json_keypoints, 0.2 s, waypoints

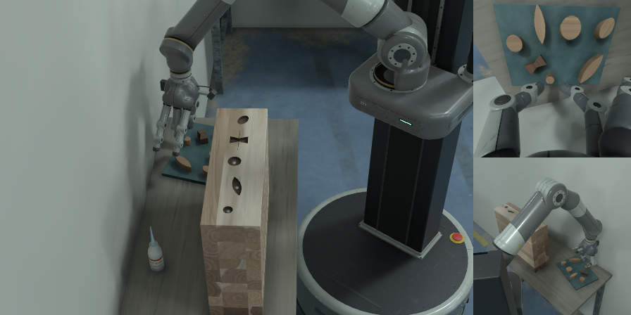R 372 -495 77, 5 2 -100, 95 32 5, 28, tips 0 -27 176, 30 125 157, 0 24 178, -30 124 157. Base. Camera 1491 729 1444, -55 -50 -67, -65 76 -4
{"arm": {"points": [366.0, -496.8, 196.7, 348.9, -502.6, 75.6, 394.8, -487.2, 78.1], "thumb": [0.0, -27.4, 175.9], "index": [30.3, 124.8, 156.9], "middle": [0.0, 24.4, 178.3], "ring": [-30.3, 124.2, 157.0]}, "base": [0.0, 0.0, 0.000]}

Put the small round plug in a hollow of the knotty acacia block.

{"arm": {"points": [364.7, -496.7, 180.5, 347.6, -502.7, 59.4, 393.3, -486.9, 61.9], "thumb": [0.0, -26.7, 175.6], "index": [30.3, 124.3, 156.8], "middle": [0.0, 24.4, 177.9], "ring": [-30.3, 124.3, 156.9]}, "base": [0.1, 0.0, 0.000]}
